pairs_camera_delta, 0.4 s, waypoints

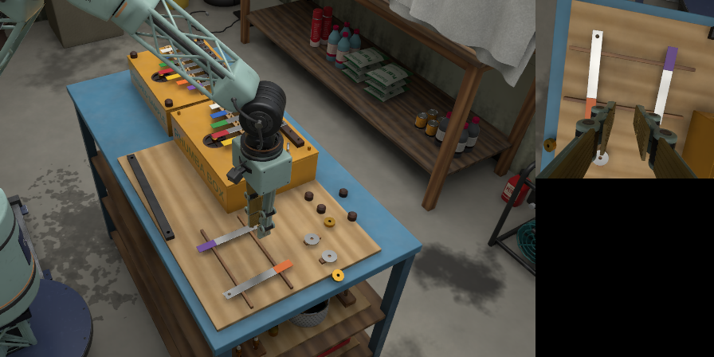R -21 108 1267, -3 72 69, -54 -60 59, 31. Base. Camera 1072, 3 -73 -68

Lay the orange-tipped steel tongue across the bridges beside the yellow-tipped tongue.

position x=+1 y=+97 z=-22 rotation rx=-1.2 ry=+0.0 rz=-0.2 | base forward=+0 left=+0 turn_left=+0.0
